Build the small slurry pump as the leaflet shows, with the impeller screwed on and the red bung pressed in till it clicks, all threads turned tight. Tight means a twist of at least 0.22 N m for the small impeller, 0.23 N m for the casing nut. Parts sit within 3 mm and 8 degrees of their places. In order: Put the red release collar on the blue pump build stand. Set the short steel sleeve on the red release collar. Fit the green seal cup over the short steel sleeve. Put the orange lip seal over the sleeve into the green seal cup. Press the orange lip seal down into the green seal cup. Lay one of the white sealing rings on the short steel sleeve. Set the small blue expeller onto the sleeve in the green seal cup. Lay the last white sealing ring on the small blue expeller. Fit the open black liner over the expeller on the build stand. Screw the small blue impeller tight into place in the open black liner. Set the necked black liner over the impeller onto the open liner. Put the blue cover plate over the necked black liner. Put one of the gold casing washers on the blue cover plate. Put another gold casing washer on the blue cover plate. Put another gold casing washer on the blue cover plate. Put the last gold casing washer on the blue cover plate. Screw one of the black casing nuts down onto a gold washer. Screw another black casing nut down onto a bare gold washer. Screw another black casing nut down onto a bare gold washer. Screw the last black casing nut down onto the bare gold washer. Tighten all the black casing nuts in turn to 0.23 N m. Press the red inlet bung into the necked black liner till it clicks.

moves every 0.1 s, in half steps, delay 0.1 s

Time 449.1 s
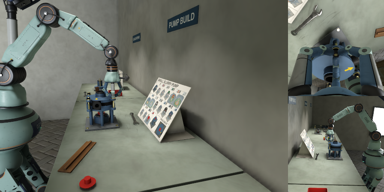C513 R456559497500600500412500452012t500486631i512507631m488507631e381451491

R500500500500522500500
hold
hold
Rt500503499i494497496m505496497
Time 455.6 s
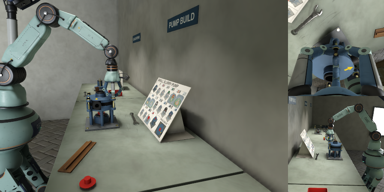C513 R456558497501600500412501452012t500486632i512507632m488507632e380451491

R500500500501524502500
R500500500500504500500t500505497i493495494m508495493
Rt500504498i495495496m507496495
Rt500503499i496497497m505497496
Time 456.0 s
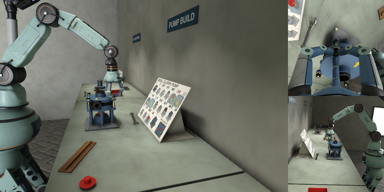C513 R456559497500600500405500470012t500486632i512507632m488507632e380451491

R500500500500498500500t500501500i498499499m502499499
R500500500500496500500t500499500i501501500m499501500
R500500500500492500500t500497500i503502500m498502500
R500500500500480500500t500496500i503502500m497502500
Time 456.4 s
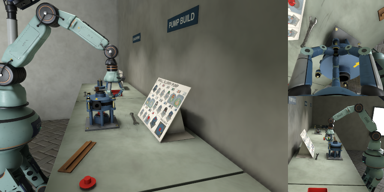C513 R456558497500600500405500469014t500485632i512507632m487507632e380451491

R500500500500444500500
R500500500500406500500i502501500m498501500
R500500500499390498500t500499500i502501500
R500500500499386498500
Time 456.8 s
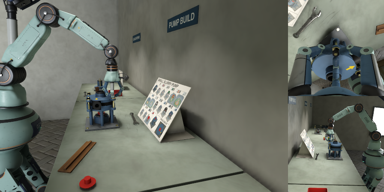C513 R456558497500600500433500426021t500481632i516509632m484509632e380451491

R500500500500388500500
R500500500500386500500
R500500500499386498500
R500500500499386498500
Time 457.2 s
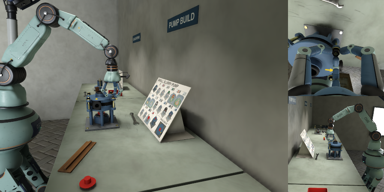C513 R456558497500600500513500401022t500481632i517510632m484509632e380451491

R500500500500388500500
R500500500500386500500
R500500500499386498500
R500500500499388498500
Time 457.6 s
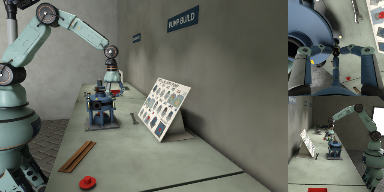C513 R456558497500600500577500437022t500481632i517510632m484509632e380451491

R500500500498386501500
R500500500498388501500
R500500500500386500500m499501500
R500500500500386500500
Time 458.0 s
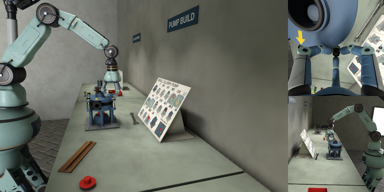C513 R456558497500600500599500517022t500481632i517510632m484509632e380451491

R500500500499384498500
R500500500499388498500
R500500500500388500500
R500500500500388500500
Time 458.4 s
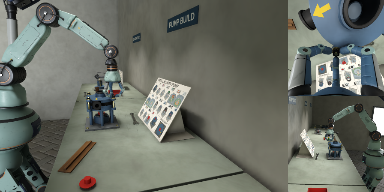C513 R456558497500600500542500591023t500481632i517510632m483510632e380451491

R500500500499386498500
R500500500499386498500
R500500500500386500500
R500500500498394501500
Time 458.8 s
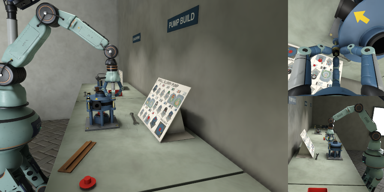C513 R456558497500600500459500591023t500481632i517510632m483510632e380451491

R500500500499434498500
R500500500500478500500
R500500500500496500500
hold
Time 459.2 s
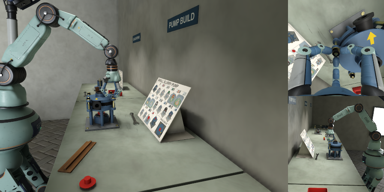C513 R456558497500600500426500567023t500481632i517510632m483510632e380451491

hold
R500500500500502500500t500505500i496498500m504498500
R500500500500506500500
R500500500500510500500m504497500
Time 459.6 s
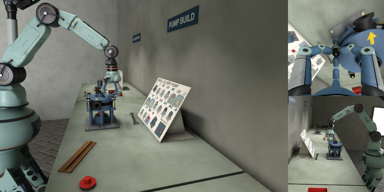C513 R456558497500600500427500569018t500484633i515508632m485509633e380451491

R500500500500518500500t500504500i496498500m504497500
R500500500500554500500t500499500i496498500m504497500
R500500500500594500500t500501499i498499499m502499499
R500502500501610502500t500504496i494497495m506496495
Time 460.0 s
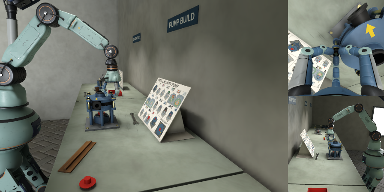C513 R456558497500600500460500592014t500484633i513507633m487508633e380451491

R500502500501614502500t500508495i491495492m509494492
R500500500500616500500i490495493m510494492
R500500500500614500500
R500500500501614502500
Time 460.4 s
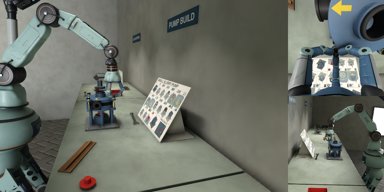C513 R456559497500600500544500590012t500486632i512507632m487507632e380451491

R500500500501612502500
R500500500500614500500
R499500498500612500500
R499500498502614499500
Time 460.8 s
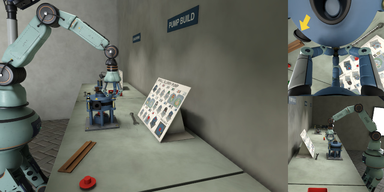C513 R456559497500600500597500526012t500486632i512507632m487507632e381451491

R500500500502616499500
R500500500500616500500
R499500498501614502500
R499500498501612502500
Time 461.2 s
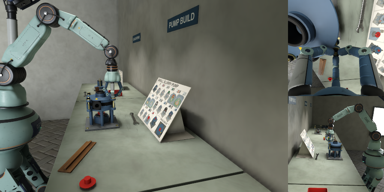C513 R456559497500600500582500443012t500486632i512507632m488507632e381451491

R499500498500614500500
R499500498500612500500
R499500498500614500500
R500500500500614500500t500506496i492494493
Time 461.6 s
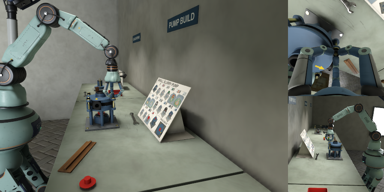C513 R456559497500600500511500401012t500486632i512507632m488507632e381451491

R500500500500614500500
R499500498502616499500
R500500500502614499500
R500500500501614502500
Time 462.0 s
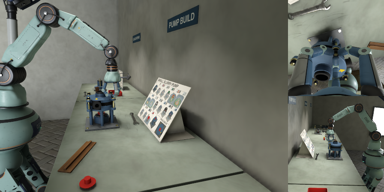C513 R456559497500600500432500427012t500486632i512507631m488507632e380451491

R500500500501608502500
R500500500500568500500
R500500500500522500500
hold
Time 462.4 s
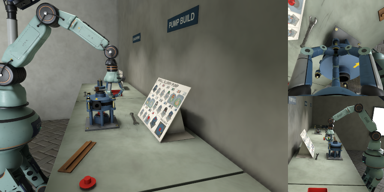C513 R456559497500600500405500470012t500486632i512507631m487507632e381451491

hold
R500500500500498500500t500503498i496497497m505498497
R500500500500496500500t500499500i499500500m501500500
R500500500500492500500t500498500i502501500m498501500
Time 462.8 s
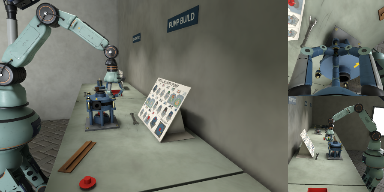C513 R456559497500600500405500469013t500485632i512507632m487507632e381451491

R500500500500480500500t500496500i504502500m496502500
R500500500500444500500
R500500500499408498500
R500500500499390498500t500499500m499501500
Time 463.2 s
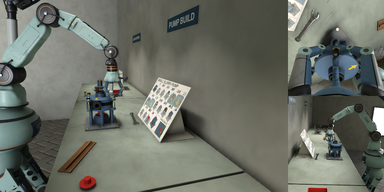C513 R456559497500600500425500434020t500482632i515509632m484508632e380451491

R500500500500386500500t500499500
R500500500500384500500t500499501i501501501
R500500500499386498500
R500500500499388498500
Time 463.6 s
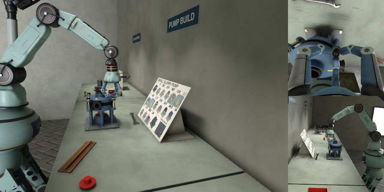C513 R456559497500600500501500400022t500481633i516509632m483509632e380451491

R500500500500386500500m500501500
R500500500500384500500
R500500500499384498500
R500500500499386498500
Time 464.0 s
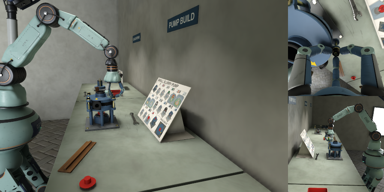C513 R456559497500600500577500436022t500481633i516510632m483510632e380451491

R500500500498388501500
R500500500498386501500
R500500500500386500500
R500500500500386500500
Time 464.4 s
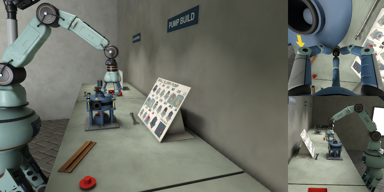C513 R456559497500600500599500517023t500481633i516510632m483510632e381451491

R500500500500388500500
R500500500499386498500
R500500500499386498500
R500500500500386500500
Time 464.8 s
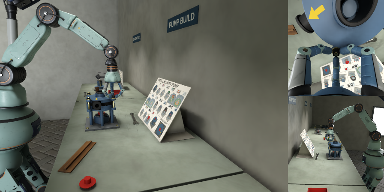C513 R456559497500600500560500580023t500481633i516510632m483510632e380451491

R500500500500386500500
R500500500499388498500
R500500500499388498500
R500500500498386501500
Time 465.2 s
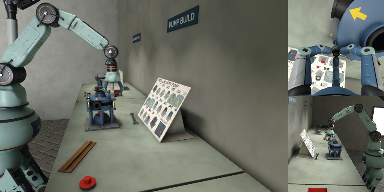C513 R456559497500600500468500595023t500481633i516510632m483510632e380451491

R500500500498394501500
R500500500500434500500
R500500500502476499500
hold
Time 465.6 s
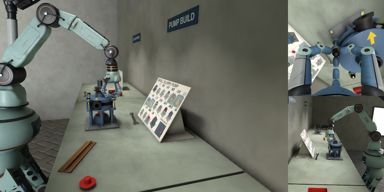C513 R456559497500600500426500567023t500481633i516510632m483510632e381452491

hold
R500500500499502498500t500505500i496497500m504498500
R500500500499506498500
R498500501500510500500t500505500i496497500m504498500
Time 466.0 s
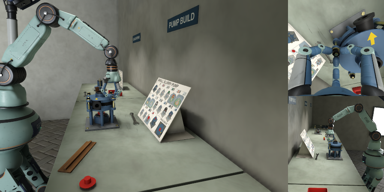C513 R456559497501600500427500569017t500484633i514508633m486509632e380451491

R500500500501518502500t500504500i496498500m504497500
R500500500501554502500t500501499i498499499m502499499
R500502500500594500500t500504497i494497496m505496496
R500502500500610500500t500506494i490495492m509494492
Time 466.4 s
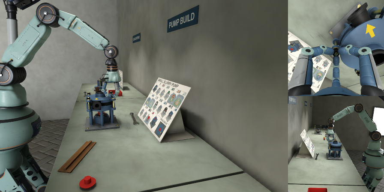C513 R456559497500600500460500592013t500485633i513507633m487508632e380451491

R500500500501614502500t500507494i490495492m510494492
R500500500501614502500t500507495m509494493
R500500500500614500500t500506496
R500500500500612500500
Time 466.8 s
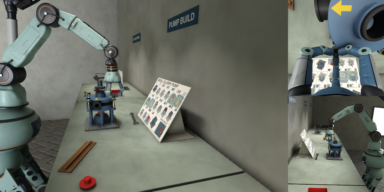C513 R456559497500600500544500590012t500486631i512507632m487507632e380451491

R500500500501614502500
R500500500501614502500
R499500498500612500500
R499500498500612500500
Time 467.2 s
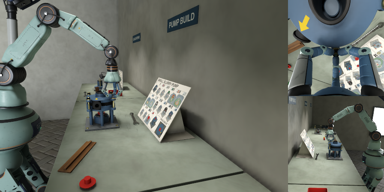C513 R456559497500600500597500525012t500486631i512507632m487507632e381451491

R499500498503614501500
R499500498503614501500
R499500498500612500500
R499500498500614500500
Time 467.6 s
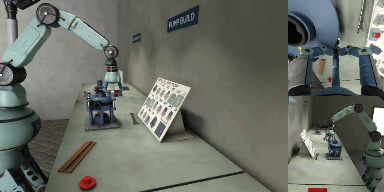C513 R456559497500600500582500443012t500486632i512507632m487507631e381451491

R499500498500614500500
R499500498501616502500
R499500498501614502500i491494494m510496494
R497500499500614500500
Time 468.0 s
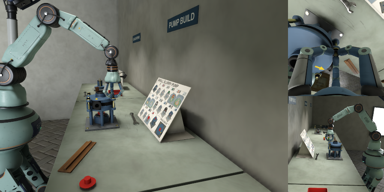C513 R456559497500600500511500401012t500486632i512507632m487507631e381452491

R497500499500614500500
R498500501500614500500
R500500500500614500500
R500500500500614500500
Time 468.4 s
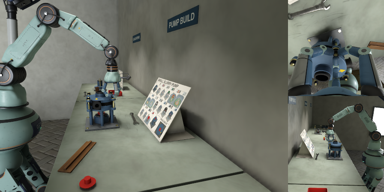C513 R456559497500600500432500427012t500486632i512507632m488507632e381452491

R500500500500608500500
R500500500502566499500
R500500500502524499500
R500500500500504500500t500505497i493495494m508497494
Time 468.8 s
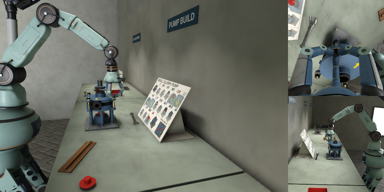C513 R456559497500600500405500470012t500486632i512507632m488507632e381451491

Rt500504498i494496496m507498496
Rt500503499i496497497m505498497
R500500500500498500500t500501499i498499499m502499499
R500500500500494500500t500499500i501501500m499500500
R500500500500490500500t500497500i503502500m497502500
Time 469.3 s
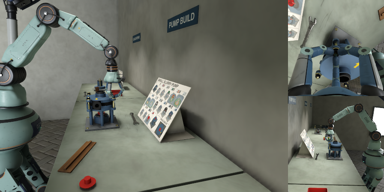C513 R456559497500600500405500469013t500485632i512507632m487507632e381451491

R500500500500482500500t500496500i503502500m497502500
R500500500500446500500
R500500500500406500500i502501500
R500500500499390498500i502501500m499501500
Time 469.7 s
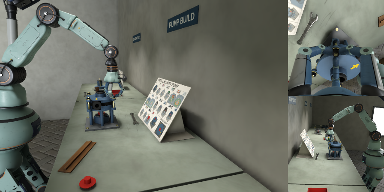C513 R456559497500600500419500442020t500481632i515509632m484509632e381452491

R500500500499386498500
R500500500500386500500
R500500500500386500500m499500501
R500500500500386500500
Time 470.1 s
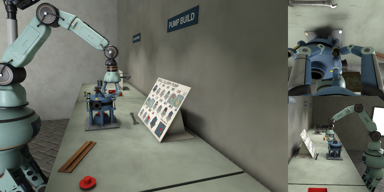C513 R456559497500600500491500400022t500481632i517510632m484510632e381452491

R500500500499386498500
R500500500499388498500
R500500500500386500500
R500500500500386500500
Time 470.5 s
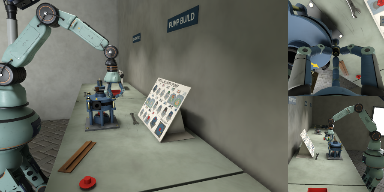C513 R456559497500600500570500428023t500481632i517510632m483509633e381451491

R500500500500388500500
R500500500499386498500
R500500500499386498500
R500500500498386501500
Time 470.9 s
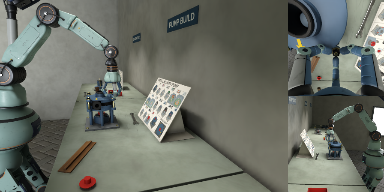C513 R456559497500600500600500506023t500481632i517510632m483509633e380451491

R500500500498386501500
R500500500500388500500
R500500500499386498500
R500500500499384498500
